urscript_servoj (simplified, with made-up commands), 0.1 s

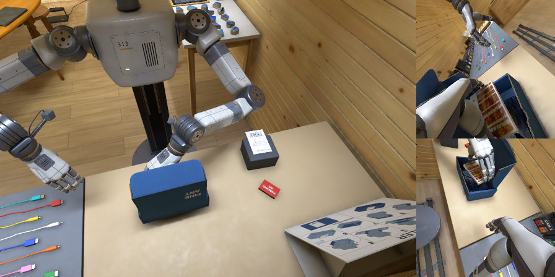R joints 48 73 -44 117 88 -83 2, 420 -314 958, -35 -13 -93, 72 60 -35, 96, tips 15 -12 123, 21 106 124, 4 106 125, -13 107 122, -28 103 103. L joints 52 27 -58 106 60 -63 -16, 519 -24 914, 21 -8 -97, -22 97 -13, 96, tips 15 23 117, 22 -113 121, 4 -113 122, -12 -111 119, -28 -104 102. Torso joints 686. Base. Camera 919 12 1646, -58 18 -80, 28 96 2
right: servoj([0.8361, 1.2744, -0.7652, 2.0438, 1.5443, -1.4561, 0.0407])
right: rq_move(0)
right: set_thumb([0.015, -0.012, 0.123])
right: set_index([0.021, 0.106, 0.124])
right: set_middle([0.004, 0.106, 0.125])
right: set_ring([-0.013, 0.107, 0.122])
right: set_little([-0.028, 0.103, 0.103])
left: servoj([0.9002, 0.4757, -1.0208, 1.8496, 1.0493, -1.0913, -0.2839])
left: rq_move(0)
left: set_thumb([0.015, 0.023, 0.117])
left: set_index([0.022, -0.113, 0.121])
left: set_middle([0.004, -0.113, 0.122])
left: set_ring([-0.012, -0.111, 0.119])
left: set_little([-0.028, -0.104, 0.102])
set_torso([0.686])
set_base([0.000, 0.000, 0.0000])

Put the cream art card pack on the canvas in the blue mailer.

right: set_thumb([0.015, -0.013, 0.123])
right: set_middle([0.004, 0.106, 0.126])
right: set_little([-0.028, 0.104, 0.103])
left: servoj([0.8880, 0.4700, -1.0305, 1.8262, 1.0440, -1.0772, -0.2998])
left: set_thumb([0.013, 0.019, 0.118])
left: set_index([0.021, -0.105, 0.123])
left: set_middle([0.005, -0.110, 0.122])
left: set_ring([-0.012, -0.109, 0.120])
set_base([0.000, 0.000, 0.0002])
